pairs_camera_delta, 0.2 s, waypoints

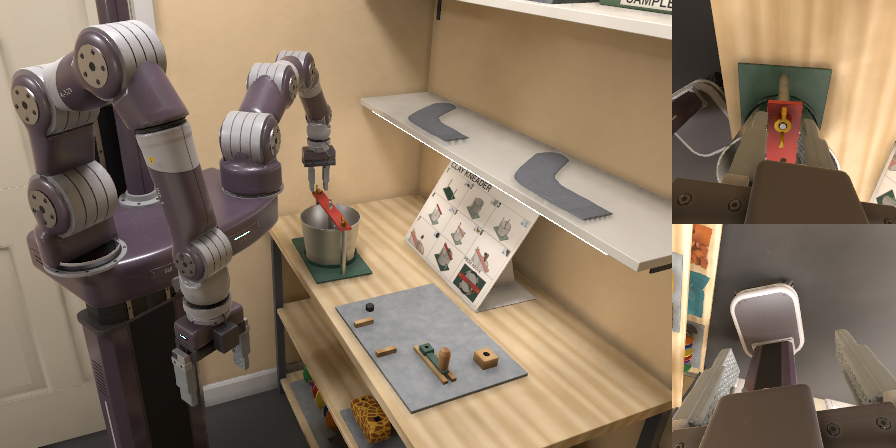R -188 240 895, -1 89 45, -63 35 -69, 94. L -53 -117 1750, -1 89 46, 98 -9 20, 32. Base. Camera 882, 1 -89 -45

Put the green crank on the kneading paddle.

R: rotation rx=+0.1 ry=+0.0 rz=+0.0 | L: position x=+3 y=-3 z=-9 grip=+11 | base forward=+0 left=+0 turn_left=+0.0
